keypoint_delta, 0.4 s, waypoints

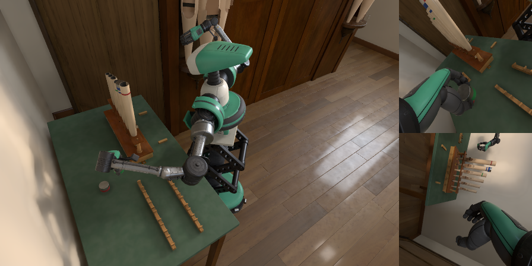R -54 677 1559, -77 55 32, -36 5 -93, 49, tips 15 15 125, 21 79 125, 4 79 126, -13 79 122, -28 81 109. L -306 858 619, -1 100 3, 25 4 -97, 33, tips 15 -24 124, 25 -71 125, 6 -72 125, -10 -43 56, -22 -42 51. Base. Camera 1093, 4 70 71, 100 -6 0

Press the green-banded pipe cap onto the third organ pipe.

R500500500t500500500i500499500m500500500r500500500 L489381555503499516499500484t504462485i497520494m500519493r500499499l501500500 B500500500
